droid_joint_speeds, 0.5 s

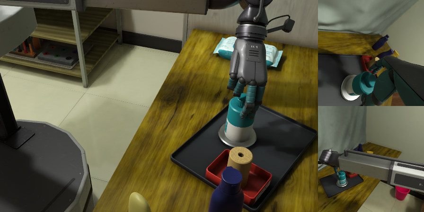R joints -24 89 242 -37 -92 83, 751 196 116, -11 -6 -99, 48 -88 0, 64, tips 11 8 122, 25 86 123, 7 87 123, -8 29 65, -17 31 57. Torso joints 488. Base. Camera 908 -462 651, -38 66 -65, 87 50 0

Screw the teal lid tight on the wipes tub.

[-0.01, 0.22, -0.082, 0.00, -0.04, -0.34, 0.00, 0.005, -0.027, 0.000, -0.001, 0.027, -0.007, -0.002, 0.028, 0.000, 0.000, 0.001, 0.015, 0.000, 0.002, 0.020, 0.000, 0.000, 0.000, 0.000]
